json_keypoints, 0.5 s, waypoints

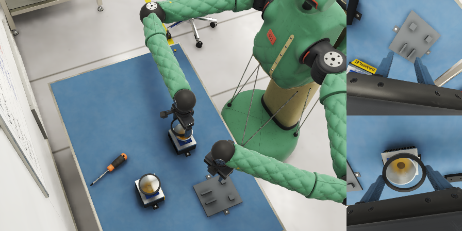R 721 117 146, 0 0 -100, 0 -100 0, 90. L 717 384 171, 0 0 -100, -28 96 0, 48. Base. Camera 1253 829 1766, -28 -41 -87, -87 49 5
{"right": {"points": [721.1, 116.8, 265.8, 721.4, 171.8, 145.7, 721.3, 61.4, 145.9]}, "left": {"points": [717.6, 384.0, 291.5, 707.6, 416.8, 171.5, 726.9, 351.4, 171.4]}, "base": [0.0, 0.0, 0.000]}

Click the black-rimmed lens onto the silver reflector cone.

{"right": {"points": [714.4, 128.6, 243.9, 714.5, 180.2, 124.0, 714.5, 77.2, 123.9]}, "left": {"points": [717.9, 383.2, 291.5, 708.0, 416.0, 171.5, 727.2, 350.6, 171.4]}}
